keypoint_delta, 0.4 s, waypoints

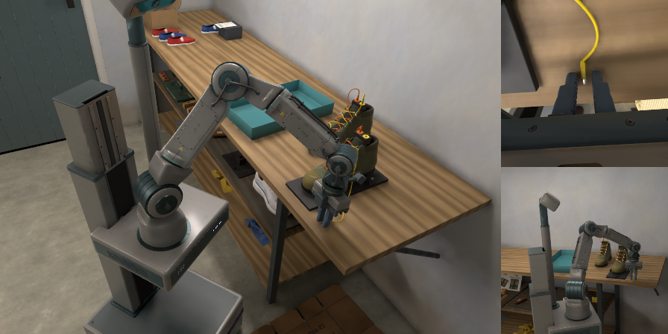R 247 807 764, -7 100 -3, 48 1 -88, 17. Base. Camera 820, 2 62 78, 100 -4 0

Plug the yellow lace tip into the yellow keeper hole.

R561515534401462444403462444
